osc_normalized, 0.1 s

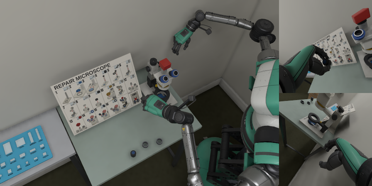R 502 -422 132, 0 0 -100, 64 77 0, 46, tips 15 16 125, 24 77 126, 6 77 125, -10 40 66, -21 39 59. L 574 58 252, 36 -22 -91, -84 33 -42, 21, tips 15 -29 124, 23 -64 125, 6 -64 124, -10 -43 56, -22 -41 51. Base. Camera 479 617 1229, 13 -52 -84, -96 -27 2

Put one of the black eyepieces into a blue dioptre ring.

[0.000, 0.000, 0.000, 0.000, 0.000, 0.000, 0.05, 0.000, 0.000, 0.000, 0.000, 0.000, 0.000, 0.000, 0.000, 0.000, 0.000, 0.000, 0.000, 0.000, 0.000, 0.000, -0.063, -0.112, 0.073, -0.014, -0.041, -0.062, 0.88, 0.000, 0.000, 0.000, 0.000, 0.000, 0.000, 0.000, 0.000, 0.000, 0.000, 0.000, 0.000, 0.000, 0.000, 0.000, 0.000, 0.000, 0.000]
